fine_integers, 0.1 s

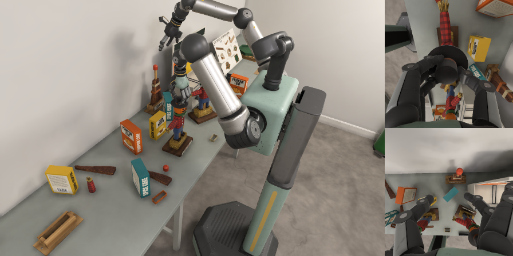R 713 -224 484, 42 3 -91, 4 -100 -2, 62, tips 0 -41 145, 23 102 129, 0 39 147, -23 102 129. L 486 -11 321, -1 0 -100, 100 -10 -1, 34, tips 0 22 143, 23 -18 145, 0 -30 146, -23 -16 144. Base. Camera -85 1009 1095, 33 -70 -63, -88 -47 6
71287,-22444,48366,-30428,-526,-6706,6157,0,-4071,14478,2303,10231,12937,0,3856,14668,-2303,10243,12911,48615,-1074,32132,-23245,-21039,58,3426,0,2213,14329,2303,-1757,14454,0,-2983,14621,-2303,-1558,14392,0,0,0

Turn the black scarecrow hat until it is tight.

71342,-22502,48349,-30420,-523,-6702,6216,0,-4068,14484,2303,10222,12946,0,3892,14671,-2303,10223,12965,48433,-1241,31280,-26960,-15974,47,1969,0,70,13462,2303,-1156,14289,0,-1123,14230,-2303,-1167,14279,-13,10,-3
